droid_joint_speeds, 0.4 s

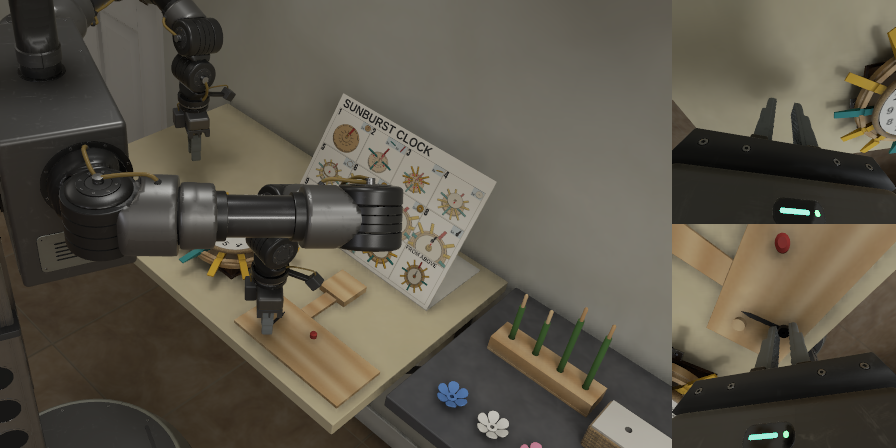R joints 90 21 -124 125 -61 -19 30, 370 -175 24, 0 0 -100, -36 -93 0, 15. L joints 98 50 -118 129 -70 -9 -20, 391 321 98, 0 0 -100, -11 -99 0, 22. Torso joints 756. Base. Camera -76 -1122 1138, 40 66 -63, 89 -44 10

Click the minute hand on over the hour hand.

[0.31, -0.26, 0.21, 0.08, -0.09, 0.37, 0.45, 0.93, 0.01, 0.01, 0.00, 0.00, 0.00, 0.01, -0.01, 0.80, -0.003, 0.000, 0.000, 0.000]
